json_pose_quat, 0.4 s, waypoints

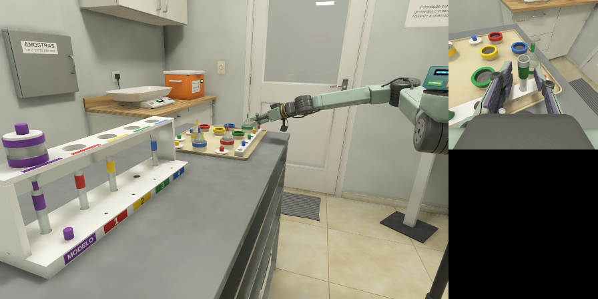R 895 -215 80, 91 -8 -41, -9 -100 0, 42. Base. Camera 301 870 343, 56 -77 -32, -81 -59 2
{"arm": {"position": [0.895, -0.215, 0.080], "rotation": [0.025, 0.838, -0.039, 0.544], "gripper": 0.042}, "base": [0.000, 0.000, 0.000]}

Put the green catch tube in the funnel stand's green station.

{"arm": {"position": [0.894, -0.215, 0.081], "rotation": [0.026, 0.837, -0.039, 0.545], "gripper": 0.009}}
